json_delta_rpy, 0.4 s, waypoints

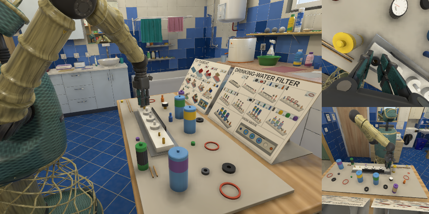R 632 12 86, 1 0 -100, 34 -94 0, 23. Base. Camera 495 -935 431, 22 90 -37, 96 -26 -5

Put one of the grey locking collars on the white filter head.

{"arm": {"position": {"x": -0.3, "y": -0.4, "z": -20.1}, "rotation": {"roll": 0.0, "pitch": 0.1, "yaw": 0.0}, "grip": 0.18}}
